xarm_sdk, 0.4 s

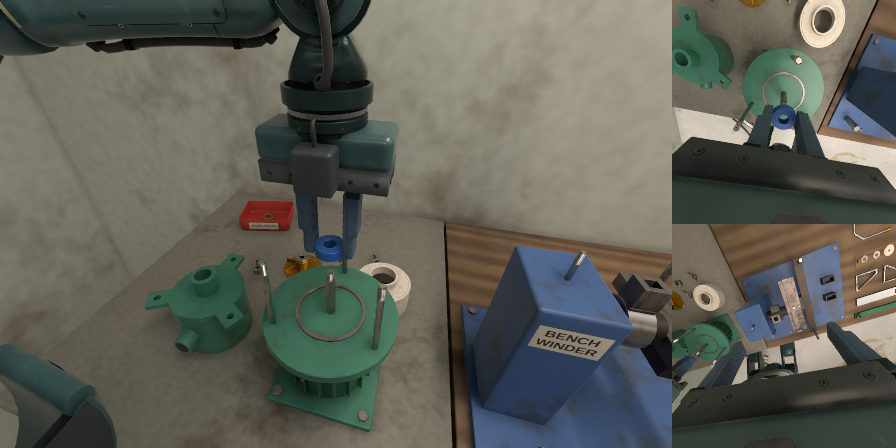R 422 -201 382, 0 0 -100, 0 -100 0, 110. L 334 125 231, 1 0 -100, 10 -100 0, 30. Base. Head 21 34. Camera 112 32 418, 77 30 -57, 36 -93 0
right.set_servo_cartesian([422.4, -201.0, 381.5, -180.0, 0.0, 0.0])
right.set_gripper_position(850)
left.set_servo_cartesian([334.3, 124.6, 231.0, 179.9, -0.5, 5.5])
left.set_gripper_position(232)
base.move(0.0, 0.0, 0.0)
head.move(21.2, 34.4)

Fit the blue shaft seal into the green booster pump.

right.set_servo_cartesian([422.5, -201.1, 381.5, -180.0, 0.0, 0.0])
left.set_servo_cartesian([332.1, 124.0, 212.4, 179.7, -0.2, 5.5])
left.set_gripper_position(3)
base.move(0.1, 0.1, 0.0)
